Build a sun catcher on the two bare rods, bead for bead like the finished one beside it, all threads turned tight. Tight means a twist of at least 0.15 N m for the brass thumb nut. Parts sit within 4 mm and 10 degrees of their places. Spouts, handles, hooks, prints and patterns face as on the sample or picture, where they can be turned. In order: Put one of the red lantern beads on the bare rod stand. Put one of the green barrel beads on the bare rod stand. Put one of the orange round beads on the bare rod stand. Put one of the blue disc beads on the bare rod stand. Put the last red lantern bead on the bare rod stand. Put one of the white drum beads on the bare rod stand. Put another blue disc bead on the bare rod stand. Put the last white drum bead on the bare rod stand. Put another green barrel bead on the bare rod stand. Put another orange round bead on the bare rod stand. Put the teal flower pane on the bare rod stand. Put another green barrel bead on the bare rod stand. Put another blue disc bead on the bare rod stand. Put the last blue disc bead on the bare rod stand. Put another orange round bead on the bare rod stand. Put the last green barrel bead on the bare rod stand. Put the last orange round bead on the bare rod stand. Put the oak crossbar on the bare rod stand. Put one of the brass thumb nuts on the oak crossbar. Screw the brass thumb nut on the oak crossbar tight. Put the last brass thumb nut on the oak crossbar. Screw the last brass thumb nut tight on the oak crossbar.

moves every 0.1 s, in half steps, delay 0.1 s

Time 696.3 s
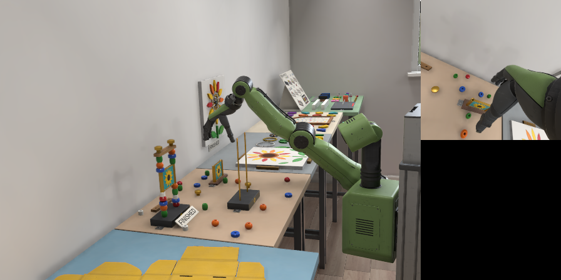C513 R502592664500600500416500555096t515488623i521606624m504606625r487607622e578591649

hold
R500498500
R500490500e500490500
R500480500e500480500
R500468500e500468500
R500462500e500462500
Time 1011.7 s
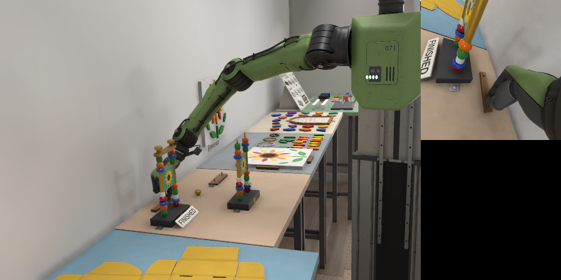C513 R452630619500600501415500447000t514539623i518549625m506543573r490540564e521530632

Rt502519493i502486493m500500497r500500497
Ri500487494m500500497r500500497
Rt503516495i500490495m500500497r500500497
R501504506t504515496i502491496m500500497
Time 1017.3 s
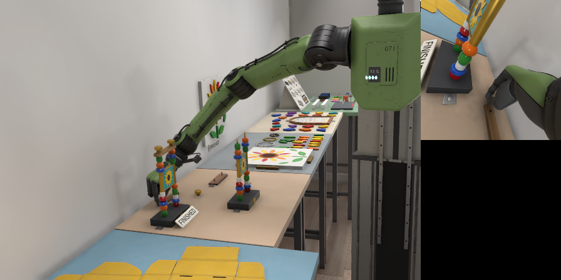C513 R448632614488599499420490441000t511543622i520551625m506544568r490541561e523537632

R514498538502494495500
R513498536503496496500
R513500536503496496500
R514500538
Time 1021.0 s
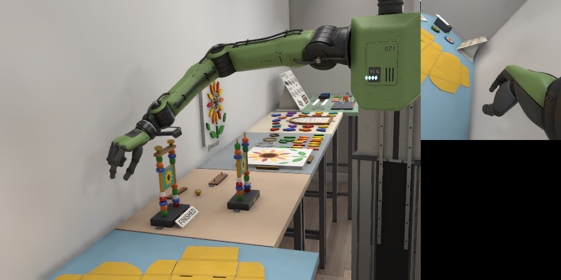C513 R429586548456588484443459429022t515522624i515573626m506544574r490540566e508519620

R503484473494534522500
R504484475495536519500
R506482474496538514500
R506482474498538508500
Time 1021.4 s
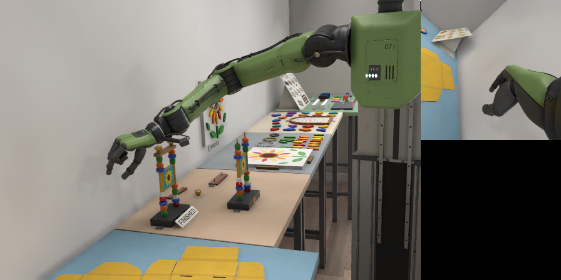C513 R430583543444583494432450446022t515522624i515573626m506544574r490540566e513536620

R505478472499538503500
R504476475501540497500
R503476477501538490500
R504476479501536486500
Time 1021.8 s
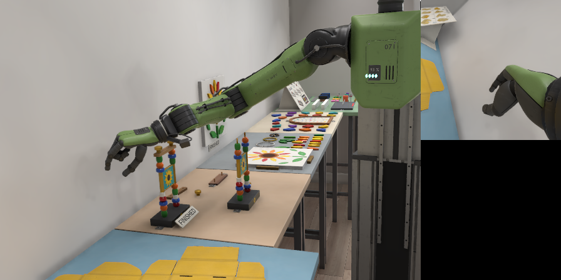C513 R431578538448585509418453466022t515522624i515573626m506544574r490540566e516554608

R506480478501534481500
R509482479501530477500
R516486475500526472500
R523490471498524469500
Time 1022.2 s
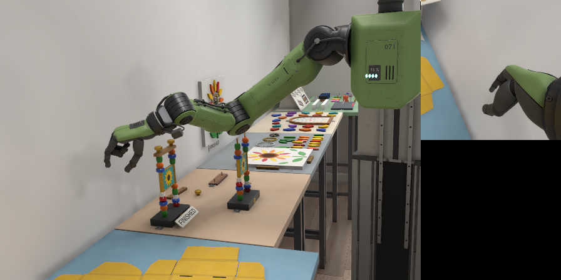C513 R434575533467593517406469484022t515522624i515573626m506544574r490540566e514561589

R531496466497522467500
R540502461495520466500
R556512452494514469500
R568522441490508474500
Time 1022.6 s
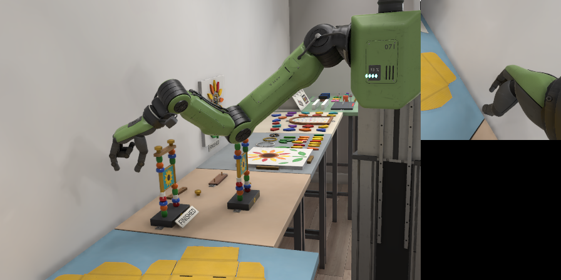C513 R443576526489598517401489496022t515522624i515573626m506544574r490540566e514562573

R577532433486500480500
R577540429485494486500
R570542433485490490500
R561540441485488494500
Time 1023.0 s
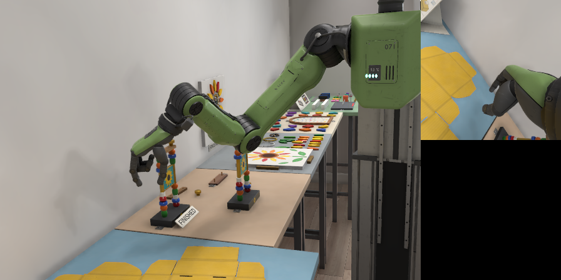C513 R459584512499600507400500494022t515522624i515573626m506544574r490540566e520569565

R547532453487490498500
R533522465490492499500
R518512479
R508506491497498499500
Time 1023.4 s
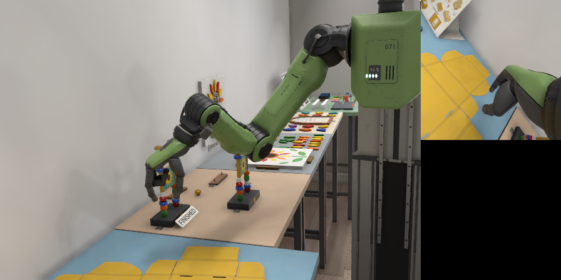C513 R466589505500600500401500488022t515522624i515573626m506544574r490540566e526574563

hold
hold
hold
B496500501
B487500503
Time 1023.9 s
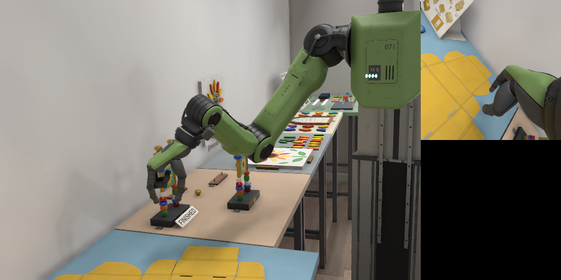C513 R466589504500600500401500488022t515522624i515573626m506544574r490540566e526574564

B473500506
B460500509
B449499512
B441499514
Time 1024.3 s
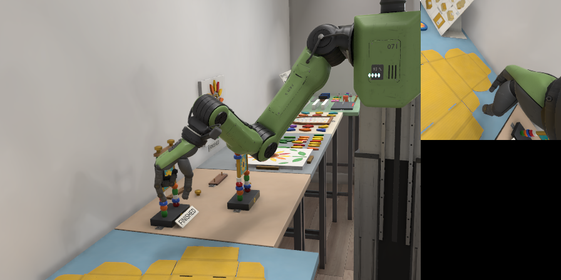C513 R476589513501600500401501485022t515522624i515573626m506544574r490540566e535574573

B435499514
B433499513
B434499515
B438499514
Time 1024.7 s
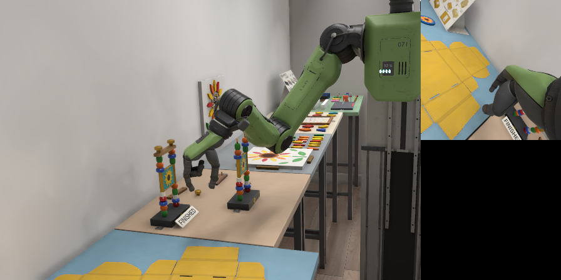C513 R491589527500600500402500482022t515522624i515573626m506544574r490540566e549574592

B444499512
R498502497 B454500509
B466500507
B479500505
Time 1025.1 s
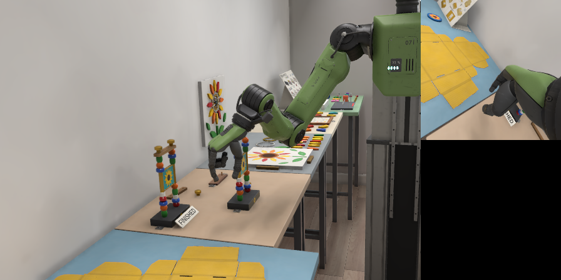C513 R505589541500600500402500479022t515522624i515573626m506544574r490540566e560574606

hold
hold
hold
hold
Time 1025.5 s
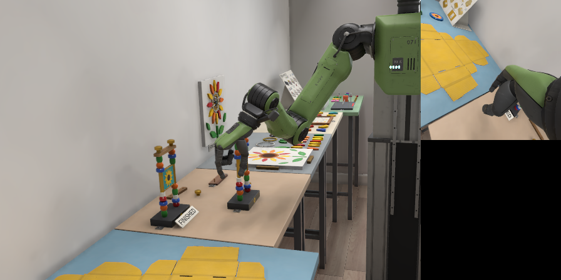C513 R507589543500600500402500478022t515522624i515573626m506544574r490540566e561574607

hold
hold
B500500494
B500500481
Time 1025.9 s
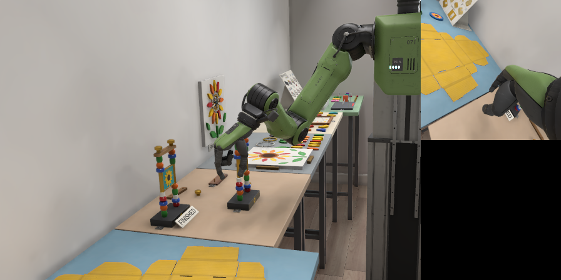C513 R507589543500600500402500478022t515522624i515573626m506544574r490540566e561574608

B500500463
R500500504 B500500446
R498500505 B500500435
R499500503 B500500429
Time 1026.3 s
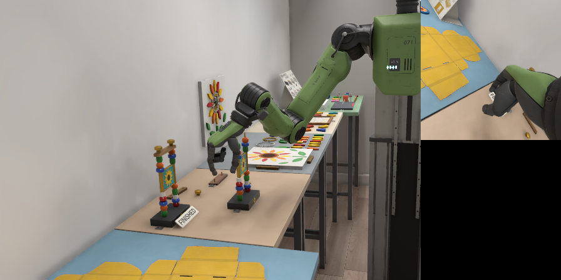C513 R499589561500600500401500489022t515522624i515573626m506544574r490540566e560574621

B500500430
R502498499500500500500 B500500434
B500500444
B500500458
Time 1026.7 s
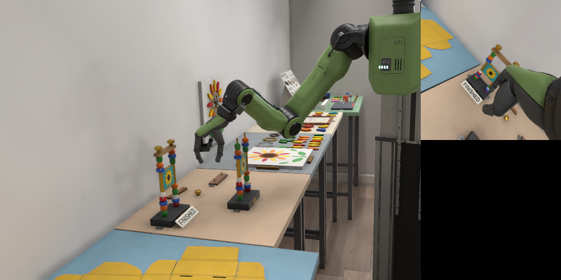C513 R491589593500600500400500509022t515522624i515573626m506544574r490540566e562574640

B500500476
R500500496
hold
hold
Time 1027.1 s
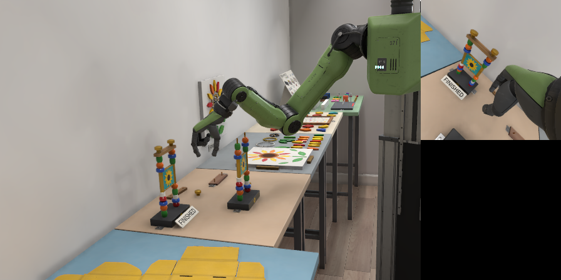C513 R490589603501600500401501515022t515522624i515573626m506544574r490540566e564574644

hold
hold
hold
Rt500497501i500504501m500499504
